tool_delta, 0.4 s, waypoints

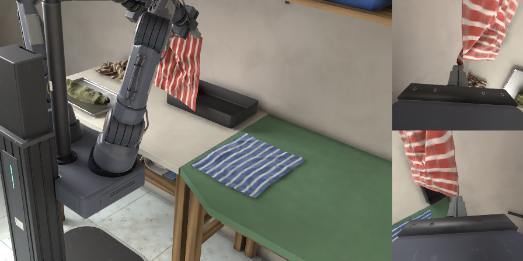R 39 547 1724, 49 63 60, 39 -78 49, 0. L -140 546 1869, 49 63 61, -40 78 -48, 1. Base. Camera 919, 3 49 87, 100 -7 0

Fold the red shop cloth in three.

R497485511506499500499 L497516511494501499499 B500500500
